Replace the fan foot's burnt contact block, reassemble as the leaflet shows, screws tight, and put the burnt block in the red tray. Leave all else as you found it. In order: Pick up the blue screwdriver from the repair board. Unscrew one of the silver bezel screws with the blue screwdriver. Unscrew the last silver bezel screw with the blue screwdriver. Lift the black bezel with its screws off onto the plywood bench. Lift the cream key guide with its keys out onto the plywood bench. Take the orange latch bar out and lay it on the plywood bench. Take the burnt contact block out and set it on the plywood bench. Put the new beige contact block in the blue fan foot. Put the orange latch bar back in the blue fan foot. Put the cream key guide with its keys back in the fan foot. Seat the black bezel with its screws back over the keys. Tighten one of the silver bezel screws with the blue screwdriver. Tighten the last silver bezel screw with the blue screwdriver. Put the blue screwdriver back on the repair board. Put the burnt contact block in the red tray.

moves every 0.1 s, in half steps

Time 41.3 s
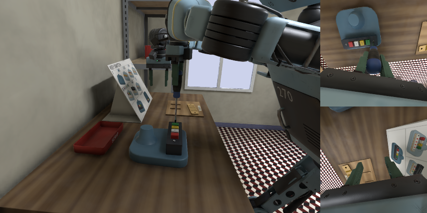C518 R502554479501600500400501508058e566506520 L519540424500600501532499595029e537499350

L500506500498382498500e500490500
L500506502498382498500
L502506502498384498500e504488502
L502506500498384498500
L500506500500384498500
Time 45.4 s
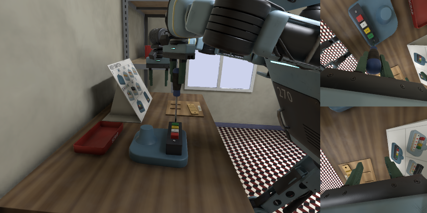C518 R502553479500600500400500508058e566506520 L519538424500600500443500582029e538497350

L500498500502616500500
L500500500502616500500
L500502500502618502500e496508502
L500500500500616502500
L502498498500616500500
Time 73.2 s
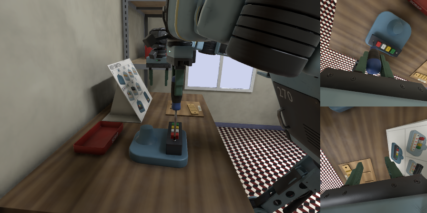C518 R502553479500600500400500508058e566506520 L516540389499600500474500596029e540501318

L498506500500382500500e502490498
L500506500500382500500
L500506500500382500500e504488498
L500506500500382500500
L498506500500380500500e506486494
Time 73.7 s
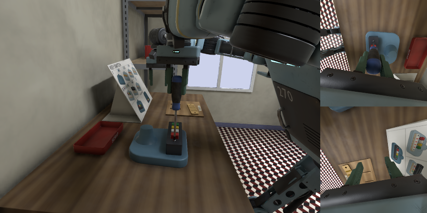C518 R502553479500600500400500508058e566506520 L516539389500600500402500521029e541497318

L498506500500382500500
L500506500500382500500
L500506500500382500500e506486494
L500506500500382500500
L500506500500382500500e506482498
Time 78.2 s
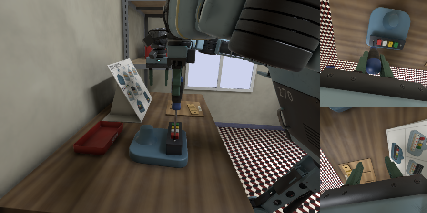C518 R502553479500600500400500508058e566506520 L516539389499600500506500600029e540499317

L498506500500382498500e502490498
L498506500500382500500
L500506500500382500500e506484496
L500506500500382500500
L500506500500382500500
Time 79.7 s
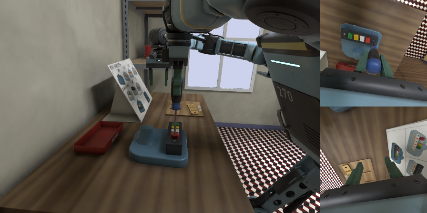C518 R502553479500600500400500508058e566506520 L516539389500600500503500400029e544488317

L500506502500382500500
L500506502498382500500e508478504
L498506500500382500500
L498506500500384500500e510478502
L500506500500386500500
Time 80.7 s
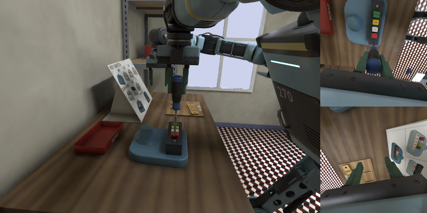C518 R502553479500600500400500508058e566506520 L516539389499600500598501480029e547480319

R502504486 L498494500
R505506470 L498480498
R509510450 L500470490502502504500
R512512436 L499468478504502510500e519482469
R516516420500498500500 L497482460508506518500e528488441
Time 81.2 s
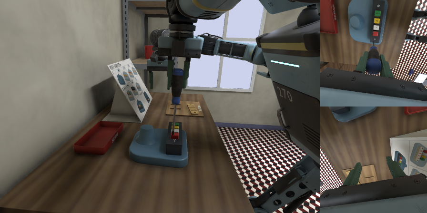C518 R504555467500600500400500508066e564507517 L515533386494600502597506478029e549478316

R518520409 L492500442513508524500e534504415
R517522404 L492512434515508526500e539518403
R517520402 L494512434515508528500
R519520401 L496510438515508526500
R519518401500498500500 L497508444513508524500
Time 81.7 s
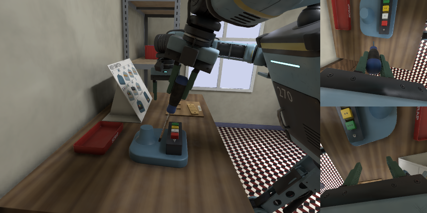C518 R509561440500600500400500507066e555509504 L514536369471594517591533473029e560482292

R519520401e470504437 L497510456508506518500
R517522402e472504433 L497512470506504512500
R517520405e476504433 L498508486504502506500
R518520409
R514516420500498500500
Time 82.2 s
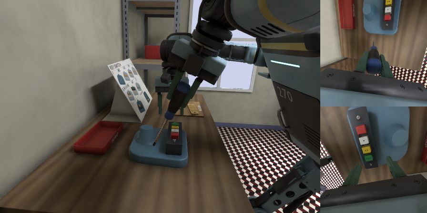C518 R515566414501600500400501506066e548510486 L514538364464591521587541472029e566488282

R512514432 L500500500
R511510446 L500500500500500502500
R509508460
R503506478
hold
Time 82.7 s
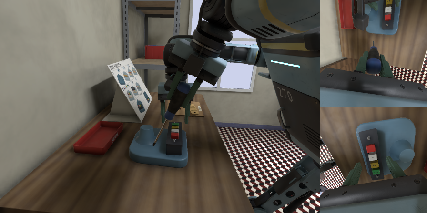C518 R517569403501600500400501506066e546512474 L514538364463591521587541472029e566488282

R500500500
hold
hold
R502508508500502500500
R504520516500506500500
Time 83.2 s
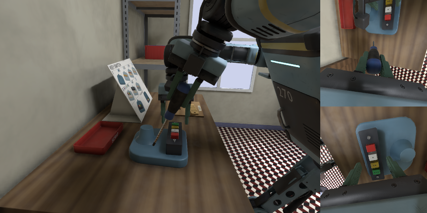C518 R517570404501600500400500507066e546512475 L514538364463591521587542472029e566488282

R504534516
R502542510
R502548504500502500500
R500546500
R500538500
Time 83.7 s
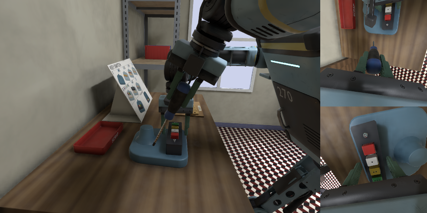C518 R517581406501600500400501509066e547518477 L514538364463591521587541472029e566488282

R500530500
R500518500
hold
hold
R502500500500500500460
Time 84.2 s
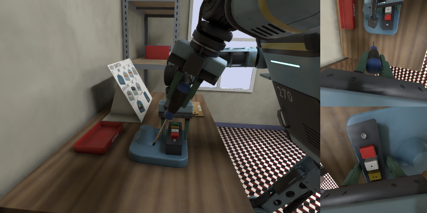C518 R517584406500600500400500509066e547520477 L514538364463591521587542472029e566488282

R502500500500500500460
R500500500500500500460
R500498500500500500490
R500500500500500500490
R500500500500500500490
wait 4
R500492500
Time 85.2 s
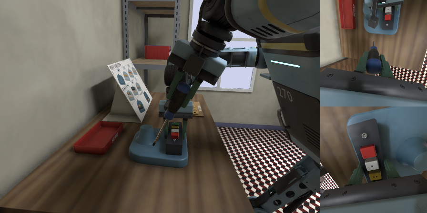C518 R518584406500600500400500509049e547520477 L514538364463591521587541472029e566488282

R500486500
hold
R500496500
hold
hold
R500488500
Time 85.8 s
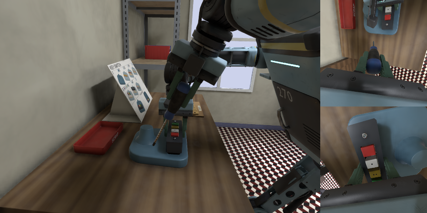C518 R517582406500600500400500509049e547519477 L514538364463591521587541472029e566488282

R500474500
R500462500
R500458500
R500452500
R502450502
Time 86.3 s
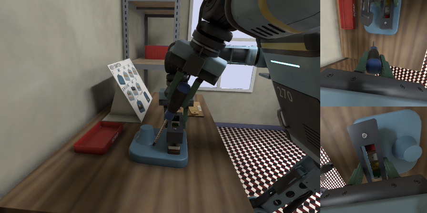C518 R518573406500600500400500509049e547514477 L514538364463591521587541472029e566488282

R518456502
R540468499
R566486498e505484520
R588506500e505492522
R590524500500498500500e505502522
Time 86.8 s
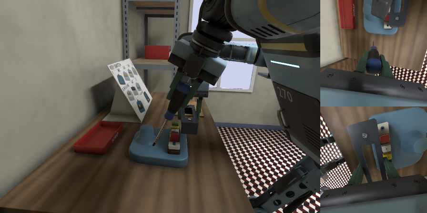C518 R531567406500600500400500509049e548509482 L514538364463591521587541472029e566488282

R578540500
R552558499
R530572499
R512572498
R504566500
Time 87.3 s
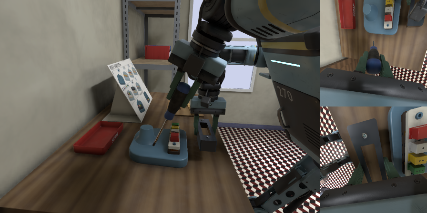C518 R543582406500600500400500508049e548517483 L514538364463591521587541472029e566488282

R500552500
R500536500
R500518500
hold
hold
R500500500
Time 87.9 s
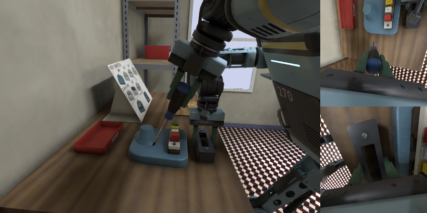C518 R544591406500600500400500508049e548522482 L514538364463591521587542472029e566488282

R500504500
R500508500
R500510500
R500510500
R500510500
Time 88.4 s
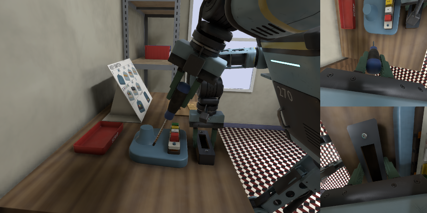C518 R543593406500600500400500508049e548524482 L514538364463591521587542472029e566488282

R500500500
hold
hold
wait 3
R500500500500500500517
hold
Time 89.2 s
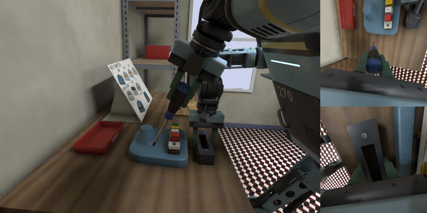C518 R543593406500600500400500508050e548524482 L514538364463591521587541472029e566488282

hold
hold
hold
R500490500
R500476500
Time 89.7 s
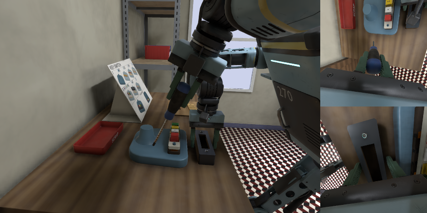C518 R544592406500600500400500508066e548523482 L514538364463591521587541472029e566488282

R500462500
R500454500
R500446500
R498440500500500500486
R480440499
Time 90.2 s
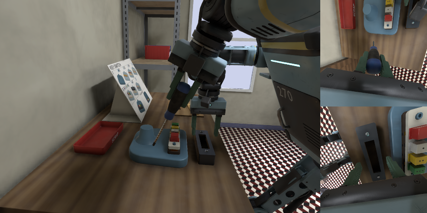C518 R543579406500600500400500508058e548516483 L514538364463591521587542472029e566488282

R452444497500502500500
R430460494
R420478492
R424490492
R434496496
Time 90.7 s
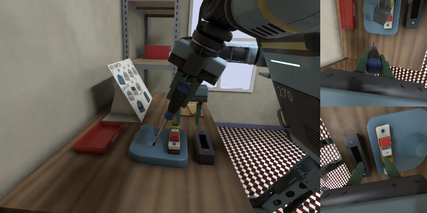C518 R526569404500600500400500509052e547512479 L514538364463591521587541472029e566488282

R450498495
R462498497
R478498499
R492500500
R498500500
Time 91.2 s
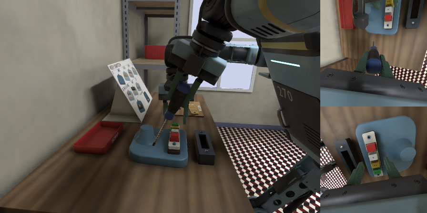C518 R517569404500600500400500509052e546512475 L514538364463591521587542472029e566488282

hold
hold
R500512506
R502526514
R502542514
R500552508
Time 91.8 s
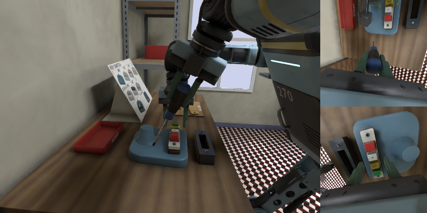C518 R517574406500600500400500509052e547515477 L514538364463591521587542472029e566488282

R500552502
R500540500
R500522498
R500510500
hold
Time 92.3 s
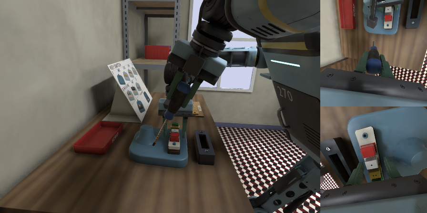C518 R517583406500600500400500509052e547520477 L514538364463591521587541472029e566488282

R500500500500500500460
R500498500500500500460
R500498500500500500460
R500500500500500500490
R500500500500500500490
R500500500500500500490
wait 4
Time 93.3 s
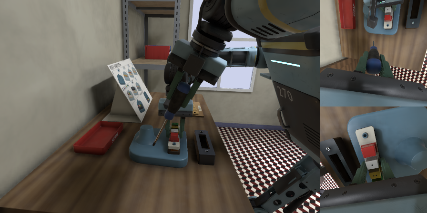C518 R517583406500600500400500509035e547520477 L514538364463591521587541472029e566488282

R500486500
R500470500e500476502
R500458500
R500454504
R502454518
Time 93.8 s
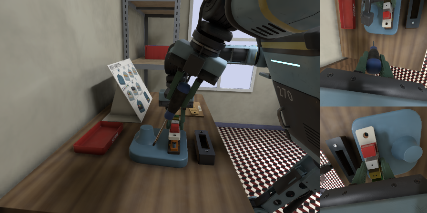C518 R517574406500600500400500509035e547515478 L514538364463591521587542472029e566488282

R505458540
R508474572
R511492596
R511500606
R511500608
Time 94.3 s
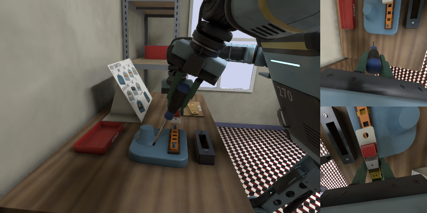C518 R519570429500600500400500509035e552512497 L514538364463591521587542472029e566488282

R513500608
R513502608e550496587
R511512604
R511524594500500500500
R508548568
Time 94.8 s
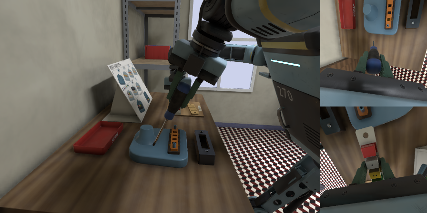C518 R522573456500600499400500509035e565513519 L514538364463591521587542472029e566488282

R503564540
R502574518
R500570506
R500556500
R500540500
